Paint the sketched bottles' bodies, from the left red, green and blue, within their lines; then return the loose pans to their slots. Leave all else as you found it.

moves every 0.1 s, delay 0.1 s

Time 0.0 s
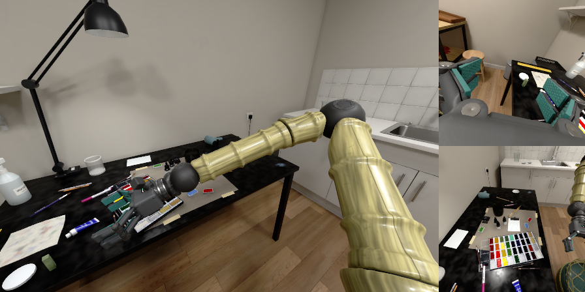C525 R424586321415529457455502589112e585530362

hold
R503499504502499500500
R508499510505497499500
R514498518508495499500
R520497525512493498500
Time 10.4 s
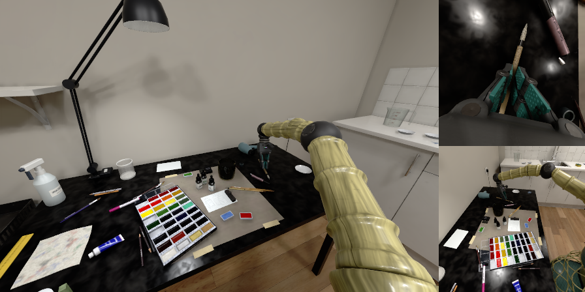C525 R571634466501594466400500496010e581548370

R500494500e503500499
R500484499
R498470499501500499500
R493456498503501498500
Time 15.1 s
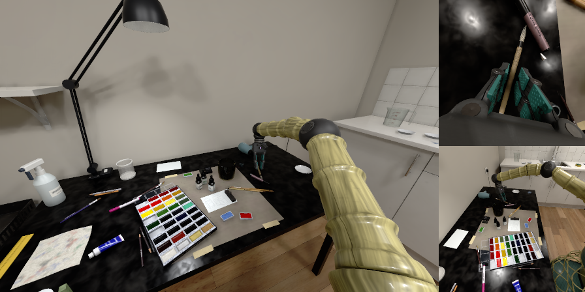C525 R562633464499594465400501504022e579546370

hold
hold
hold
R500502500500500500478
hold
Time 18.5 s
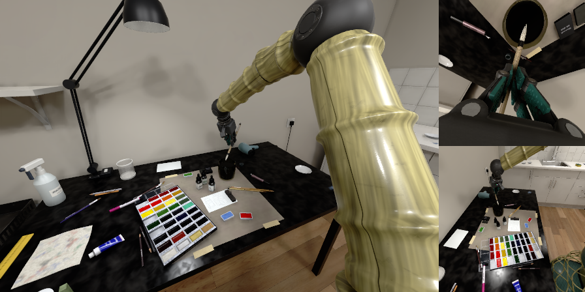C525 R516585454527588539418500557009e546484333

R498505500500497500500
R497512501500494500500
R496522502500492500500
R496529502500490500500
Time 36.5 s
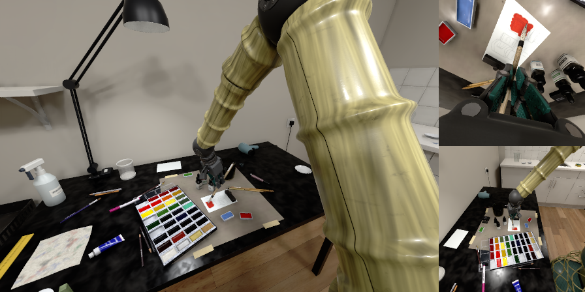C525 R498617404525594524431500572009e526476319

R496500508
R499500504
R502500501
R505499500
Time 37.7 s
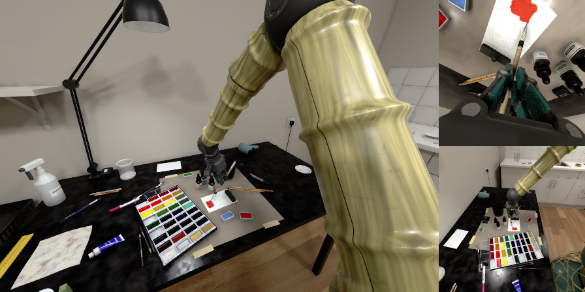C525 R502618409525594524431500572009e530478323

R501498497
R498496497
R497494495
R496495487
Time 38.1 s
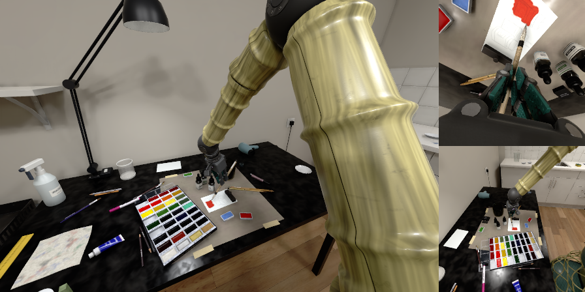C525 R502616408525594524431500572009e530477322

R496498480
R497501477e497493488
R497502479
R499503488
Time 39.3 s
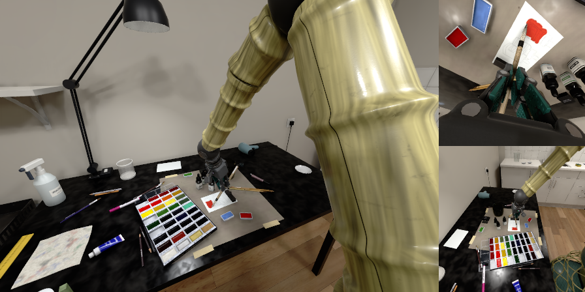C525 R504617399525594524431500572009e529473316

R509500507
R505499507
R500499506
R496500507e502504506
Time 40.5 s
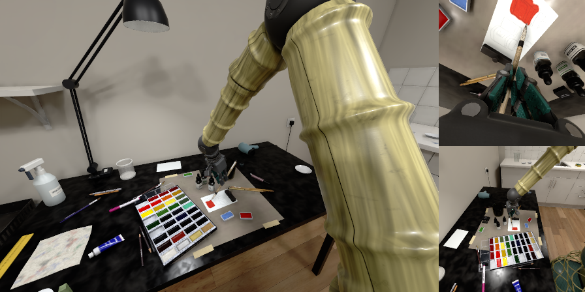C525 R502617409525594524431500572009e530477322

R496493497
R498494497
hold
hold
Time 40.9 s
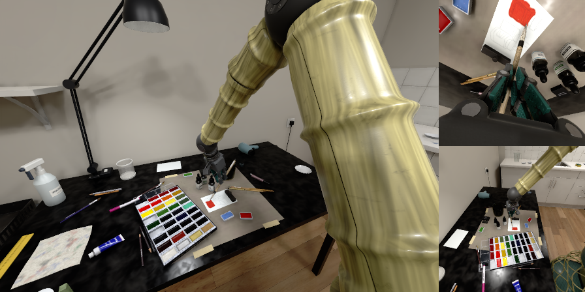C525 R501615408525594524431500572009e529476321

hold
R500490501
R501479504500499500500e513494495
R503466512501497500500e521492494
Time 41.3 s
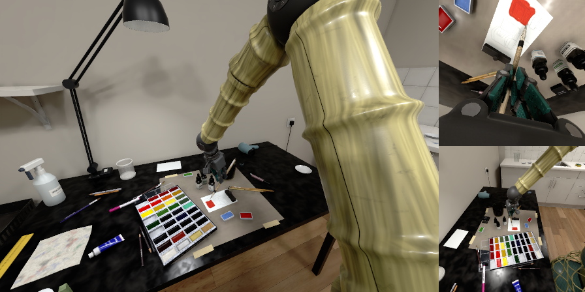C525 R501613409525594524431500572009e530476320

R506460521501496499500e524493495
R508456530502494499500
R509458535502492499500
R511461539503491498500
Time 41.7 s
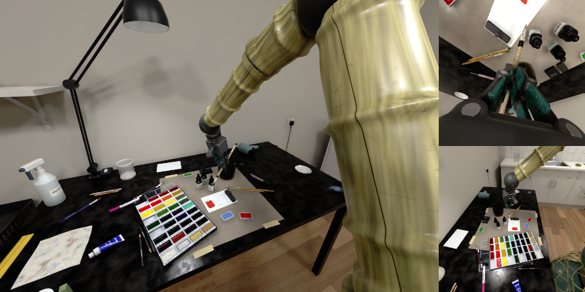C525 R504596419524593527425499566009e540473319

R512466543504490498500e519505509
R513472547504489497500e519510515
R514480549504489497500e515514519
R513496546504490497500e509516522
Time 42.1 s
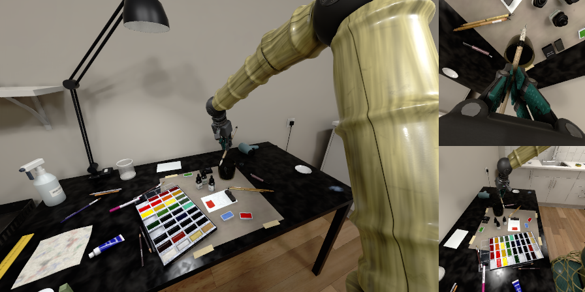C525 R509582438522591535416499554009e549476323

R511510541504491498500
R508528532503493498500
R505541523503495499500
R502542512502497499500e492516518
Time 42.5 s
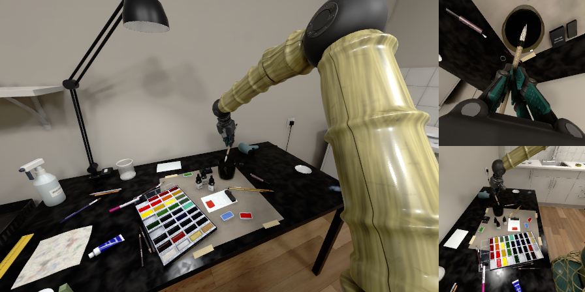C525 R513586453520589540411500545009e551484333

R499535504
R495522502
R493511502
R502503498
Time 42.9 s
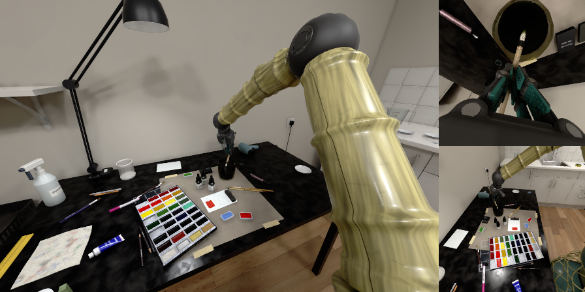C525 R513601457520589542410500543009e547489339

R512500493
R504499497
R490499504
R495501502
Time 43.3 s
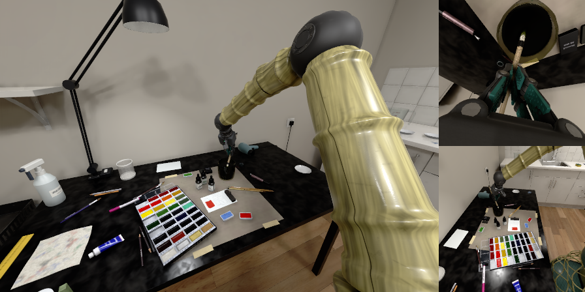C524 R514601456520589542410500543009e548488339

R509500495
R504498497e506499499
R490499504
R495502503
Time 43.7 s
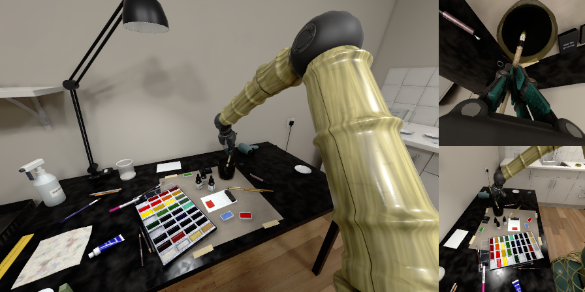C524 R514601456519589542410500543009e548489339

R509500496
R505497497
R491499503
R495502502
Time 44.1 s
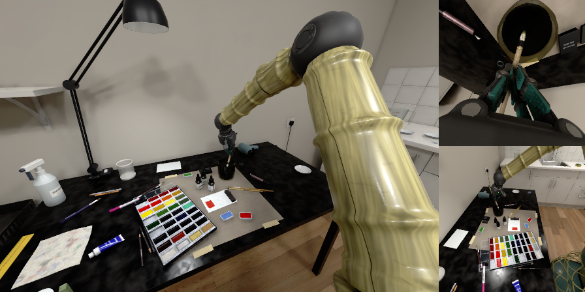C524 R514601456519589542410500543009e548489339

R509500495
R504497497
R489498505
R490495505
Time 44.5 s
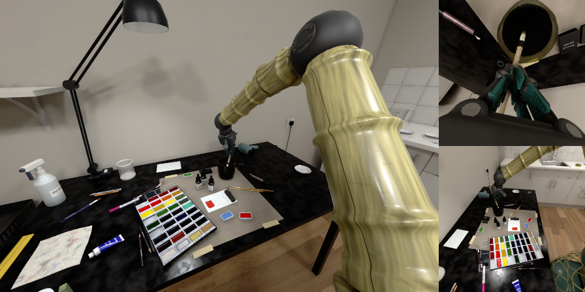C524 R514601456519589542410500543009e547488339

R502487499e508495495
R507478496e513492492
R501477498500499500500e509494493
R489475501499498500500e503495494
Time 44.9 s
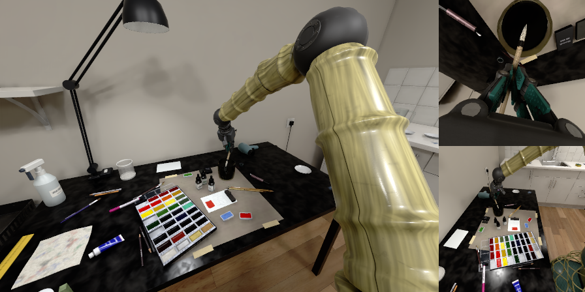C524 R514596456520588542410500543009e549488338

R479471502499497500500e499497497
R467476502498495500500e493502503
R457488503497494500500e486508509
R450501505497493500500
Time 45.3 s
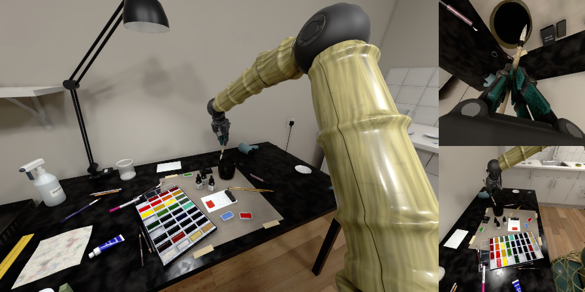C524 R503585457517590541407501537009e549487337

R448509505497492501500
R448515504497491501500
R449519504497492502500e478522518
R450522504497492502500e478524518
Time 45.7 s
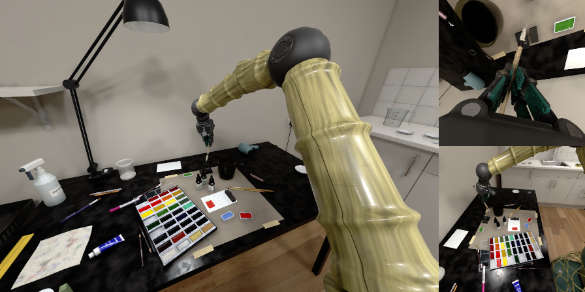C525 R484588459513591538404502527009e539493343

R452524504498492501500e477525518
R452525504498492501500
R454526503498493501500
R460524503499494502500
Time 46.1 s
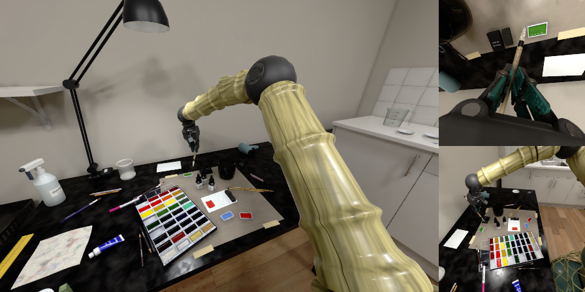C525 R461600461507593535401502515009e528504350

R467520502499494502500
R477513502
R485509501500497501500
R491505500
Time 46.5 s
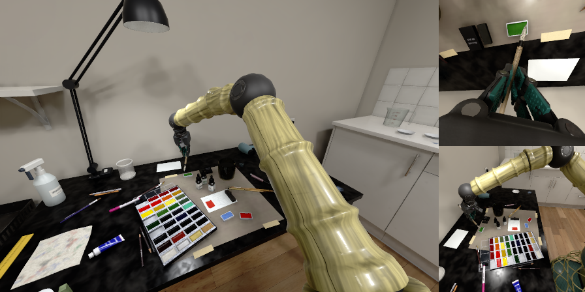C525 R448607462503594534400500508009e519513354

R495503500500499500500
hold
R499500500
hold
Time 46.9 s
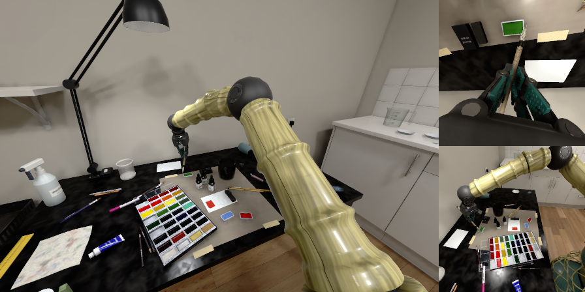C525 R446609462502594534400500507009e518515355

hold
R502505504500498500500
R505511507500495500500e509509508
R506516508500494500500e511512510
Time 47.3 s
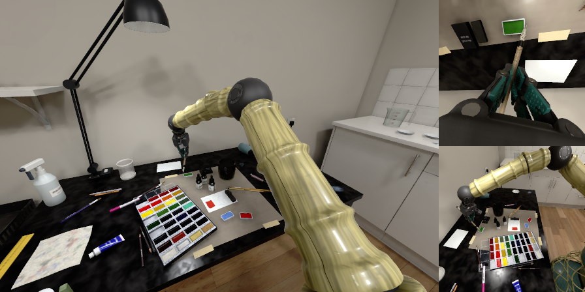C525 R447610463502594534400500504009e518516356

R507516507500495500500
R510511506
R513505505501499500500
R504502501
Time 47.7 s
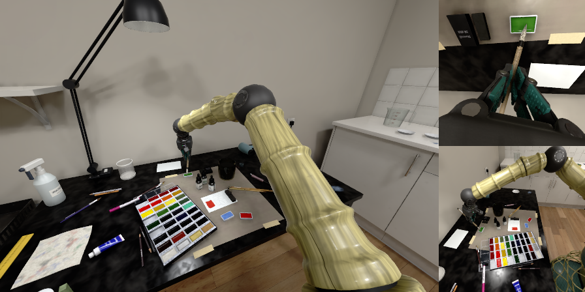C525 R451616466500594534400500499009e522520359

R492500497
R498500499
R511499504
R505499502
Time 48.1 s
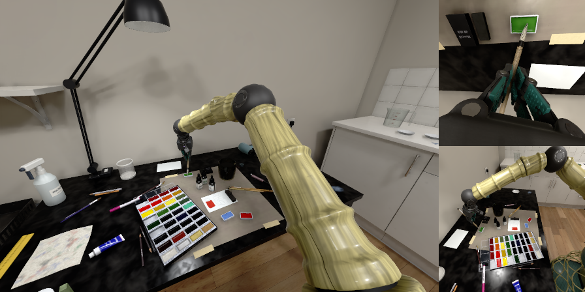C525 R451616466500594535400501499009e522520359

R490500496
R494500497
R511498503
R516494505
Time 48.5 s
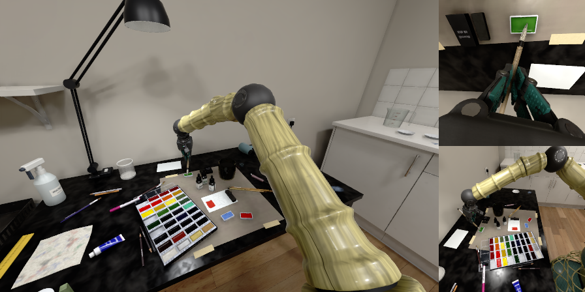C525 R451616466500594535400501499009e522519359

R507491502
R497485495e505494498
R495482487e505488494
R494482474e503477486
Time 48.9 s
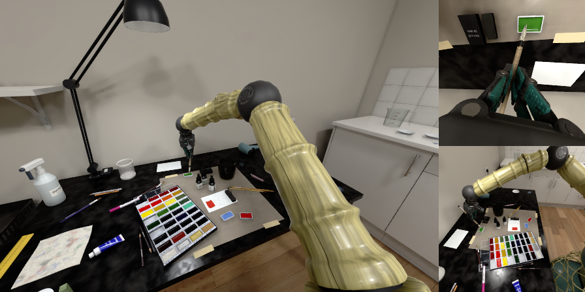C525 R453611466500594535400500499009e525517359

R489484460499499500500
R485486450
R485491447
R485496447e495470474
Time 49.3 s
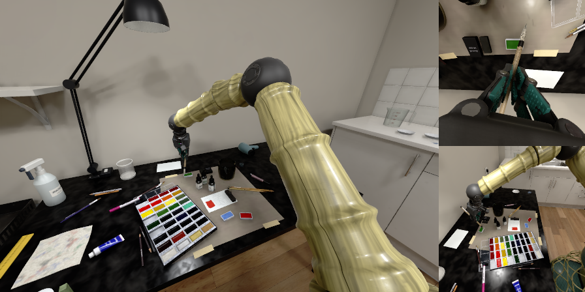C525 R448605448499594535400500498009e525505351

R485498447e494473475
R485499446e492475474
R485499446e490477473
R484501446e489479473
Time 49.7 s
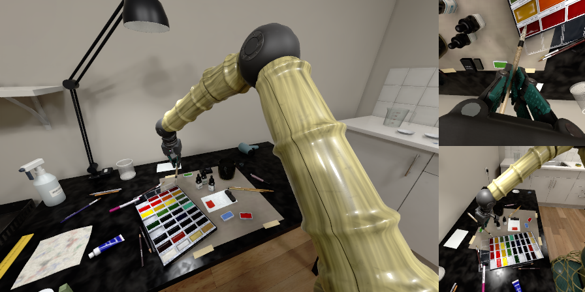C525 R442604425499594535400500498009e522493339

R484501446e488480473
R484502446e486481472
R485502446e486483471
R485504446e485484471
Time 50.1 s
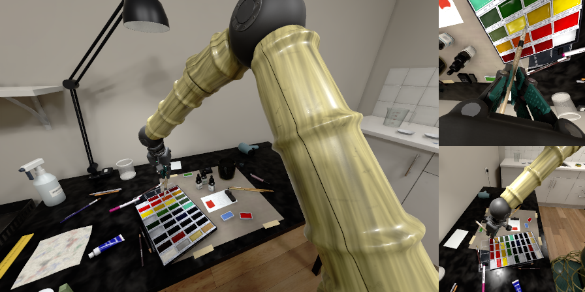C525 R435605402499594535400500498009e517484326

R485504447e484486472
R486503452e486488474
R488503459e488491478
R492503471e491494485
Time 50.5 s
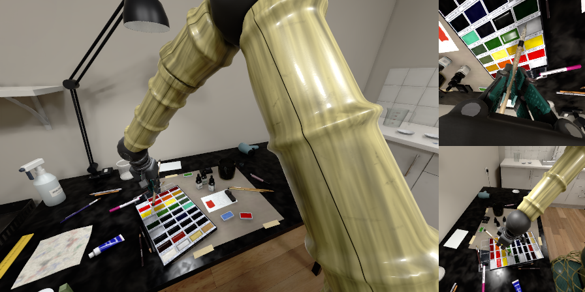C525 R429606381499594535400500498009e510477313

R495502481e495497491
R497501489
R498500494
R499500497
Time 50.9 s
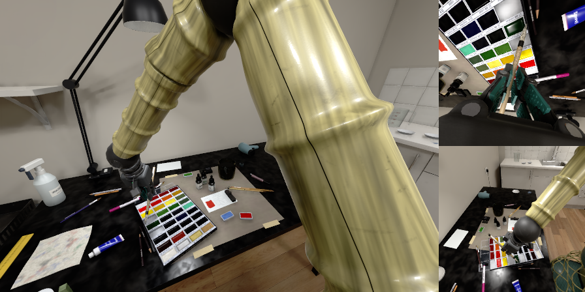C525 R427607373499594534400500498009e507475308

hold
hold
hold
R504505504
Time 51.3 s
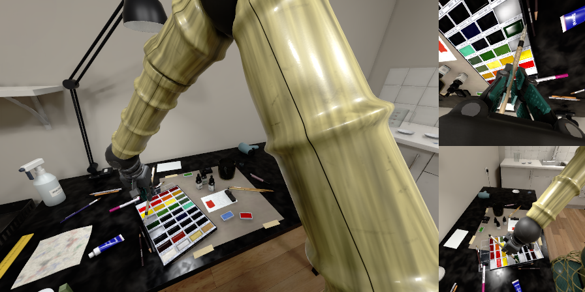C525 R427607373499594534400500498009e507475308

R508510509
R509515510
R509515509
R509511508501499500500
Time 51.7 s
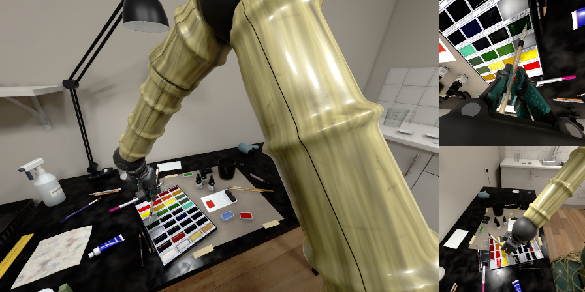C525 R430612376499594534400500498009e506476310

R507505506
R502502500
R497501496
R499500500e501501503
